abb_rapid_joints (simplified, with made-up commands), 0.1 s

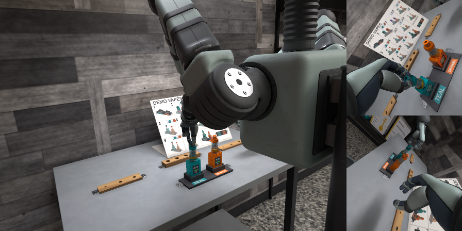R joints 149 42 -3 118 -3 -29 -99, 413 -250 158, 0 0 -100, 26 96 0, 28, tips 13 19 104, 20 60 105, 5 60 105, -9 34 55. L joints 144 1 31 139 17 30 1, 395 52 155, 1 -5 -100, -93 36 -3, 8, tips 13 -30 104, 20 -50 105, 5 -50 104, -8 -36 47. Torso joints 807. Base. Camera -230 507 451, 83 -50 -24, -53 -84 -7
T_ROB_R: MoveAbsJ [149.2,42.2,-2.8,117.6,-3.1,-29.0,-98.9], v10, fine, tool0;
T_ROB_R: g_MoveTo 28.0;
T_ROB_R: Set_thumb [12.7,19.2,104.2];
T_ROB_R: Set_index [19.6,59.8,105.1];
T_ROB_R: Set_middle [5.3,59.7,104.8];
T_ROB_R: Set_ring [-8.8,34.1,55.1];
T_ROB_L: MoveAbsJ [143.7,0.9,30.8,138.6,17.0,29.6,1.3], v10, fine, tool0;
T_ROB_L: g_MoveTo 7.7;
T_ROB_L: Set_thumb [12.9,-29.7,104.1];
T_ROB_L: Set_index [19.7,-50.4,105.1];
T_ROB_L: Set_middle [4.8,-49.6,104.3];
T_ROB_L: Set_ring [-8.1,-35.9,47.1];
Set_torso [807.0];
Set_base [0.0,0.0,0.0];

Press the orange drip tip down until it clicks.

T_ROB_R: MoveAbsJ [149.2,42.2,-2.7,117.6,-3.1,-29.0,-98.9], v10, fine, tool0;
T_ROB_R: g_MoveTo 28.2;
T_ROB_R: Set_thumb [12.9,19.5,104.2];
T_ROB_R: Set_middle [5.3,59.8,104.8];
T_ROB_L: MoveAbsJ [143.0,0.7,30.6,138.3,16.9,30.1,1.2], v40, fine, tool0;
T_ROB_L: g_MoveTo 0.0;
T_ROB_L: Set_thumb [13.3,-38.9,101.1];
T_ROB_L: Set_index [18.9,-46.9,104.0];
T_ROB_L: Set_middle [4.7,-44.6,102.2];
T_ROB_L: Set_ring [-8.1,-35.5,47.5];
Set_base [0.1,0.1,0.0];
